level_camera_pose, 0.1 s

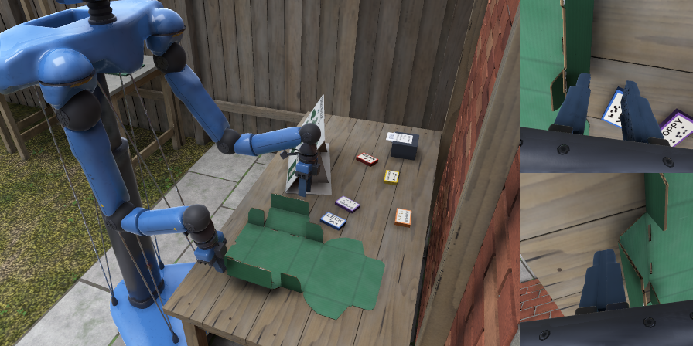R -159 946 864, 19 98 8, 42 -15 89, 0. L 128 919 1202, -7 99 -15, 46 17 87, 35. Base. Camera 1057, -2 57 82, 100 4 0
R460737466519598508542485589000 L532730551493599485546517587035 B500500500

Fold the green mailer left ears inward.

R452735478528596502555482581000 L537727546493599486564515576046
